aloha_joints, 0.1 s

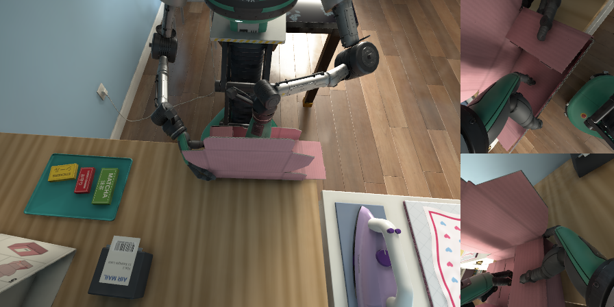R joints 13 21 -15 94 66 -48 42, 523 -67 868, 0 94 -35, 95 -11 -30, 96, tips 22 -8 123, 24 106 124, 6 106 125, -10 40 66, -21 39 59. L joints 50 30 -63 102 48 -93 43, 407 59 847, -47 14 -87, -84 25 49, 90, tips -2 -3 122, 17 -105 123, 5 -111 124, -10 -38 59, -26 -36 54. Torso joints 292. Base. Camera 861 28 1551, -47 -6 -88, -10 99 -2
[0.878, 0.522, -1.097, 1.785, 0.842, -1.621, 0.749, 0.94, -0.002, -0.003, 0.122, 0.017, -0.105, 0.123, 0.005, -0.111, 0.124, -0.010, -0.038, 0.059, -0.026, -0.036, 0.054, 0.221, 0.365, -0.254, 1.639, 1.151, -0.837, 0.725, 1.00, 0.022, -0.008, 0.123, 0.024, 0.106, 0.124, 0.006, 0.106, 0.125, -0.010, 0.040, 0.066, -0.021, 0.039, 0.059, 0.292, 0.000, 0.000, 0.000]

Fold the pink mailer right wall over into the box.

[0.914, 0.515, -1.063, 1.803, 0.897, -1.693, 0.749, 0.88, 0.019, -0.007, 0.124, 0.016, -0.106, 0.123, 0.004, -0.104, 0.127, -0.010, -0.037, 0.059, -0.022, -0.037, 0.054, 0.218, 0.365, -0.257, 1.638, 1.150, -0.834, 0.714, 1.00, 0.019, -0.009, 0.123, 0.024, 0.106, 0.125, 0.006, 0.106, 0.126, -0.010, 0.040, 0.066, -0.021, 0.038, 0.059, 0.292, 0.000, 0.000, 0.000]
